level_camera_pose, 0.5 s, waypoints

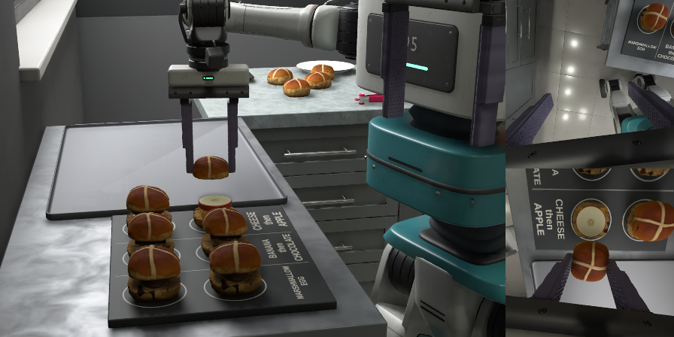R -72 373 1199, 0 100 0, -100 0 -3, 58. L 194 193 779, 0 100 0, -48 0 88, 128. Base. Camera 465, 0 30 95, 100 0 0
R482593550500600500400500497058 L549548445500600500452500588128 B500500500

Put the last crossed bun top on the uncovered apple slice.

R484599533500600500401500484058
